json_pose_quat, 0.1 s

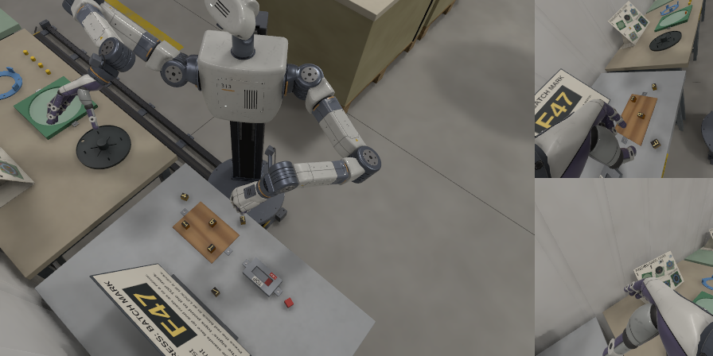R 412 -425 427, 74 -3 -67, 3 -100 9, 96, tips 15 -12 123, 21 106 124, 4 106 125, -13 107 122, -28 104 102. L 489 57 190, -9 -1 -100, -25 97 1, 22, tips 15 -21 125, 15 -72 126, 6 -44 74, -10 -40 66, -21 -39 59. Base. Camera 1008 122 1251, -50 0 -86, -9 100 5
{"right": {"position": [0.412, -0.425, 0.427], "rotation": [0.033, 0.913, 0.033, 0.405], "gripper": 0.096, "thumb": [0.015, -0.012, 0.123], "index": [0.021, 0.106, 0.124], "middle": [0.004, 0.106, 0.125], "ring": [-0.013, 0.107, 0.122], "little": [-0.028, 0.104, 0.102]}, "left": {"position": [0.489, 0.057, 0.190], "rotation": [0.043, 0.128, -0.991, -0.001], "gripper": 0.022, "thumb": [0.015, -0.021, 0.125], "index": [0.015, -0.072, 0.126], "middle": [0.006, -0.044, 0.074], "ring": [-0.010, -0.040, 0.066], "little": [-0.021, -0.039, 0.059]}, "base": [0.000, 0.000, 0.000]}

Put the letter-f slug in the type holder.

{"left": {"position": [0.486, 0.056, 0.176], "rotation": [0.008, 0.045, -0.999, -0.007], "gripper": 0.021, "middle": [0.006, -0.044, 0.075], "ring": [-0.010, -0.040, 0.065], "little": [-0.021, -0.039, 0.060]}}
